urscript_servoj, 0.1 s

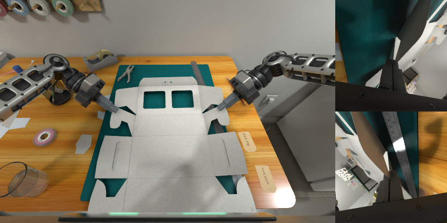R joints 80 50 -108 75 -35 74 -3, 421 -194 807, -35 70 -62, -2 -67 -74, 1. L joints 44 48 -51 80 -67 89 15, 411 189 809, -32 -72 -61, 5 -66 75, 0. Torso joints 351. Base. Head 0 54. Camera 113 0 1214, 58 0 -81, 0 -100 0
servoj([1.3997, 0.8670, -1.8855, 1.3083, -0.6118, 1.2958, -0.0486]) # right
rq_move(254) # right
servoj([0.7691, 0.8346, -0.8827, 1.3966, -1.1647, 1.5589, 0.2652]) # left
rq_move(255) # left
set_torso([0.351])
set_base([0.000, 0.000, 0.0000])
set_head([-0.0016, 0.9505])

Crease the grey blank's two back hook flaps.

servoj([1.4025, 0.8668, -1.8868, 1.3097, -0.6126, 1.2959, -0.0413]) # right
rq_move(255) # right
servoj([0.7717, 0.8342, -0.8858, 1.4016, -1.1717, 1.5562, 0.2726]) # left
set_base([0.000, 0.000, -0.0001])
